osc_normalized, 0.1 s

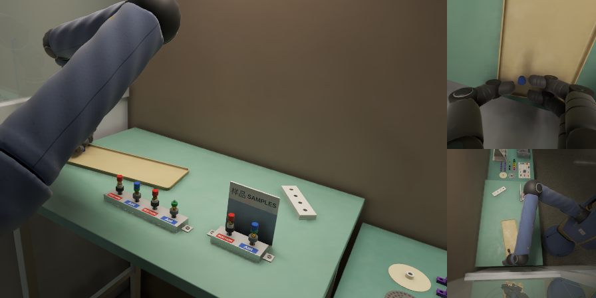R 796 -372 13, 1 0 -100, -87 50 -1, 21, tips 0 -22 158, 15 21 160, -15 21 160. Base. Camera -394 -479 501, 88 -30 -37, -28 -95 9

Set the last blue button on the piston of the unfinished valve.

[0.001, 0.002, -0.004, 0.001, -0.001, 0.007, 0.73, 0.000, 0.000, 0.000, 0.000, 0.000, 0.000, 0.000, 0.000, 0.000, 0.000, 0.000, 0.000]
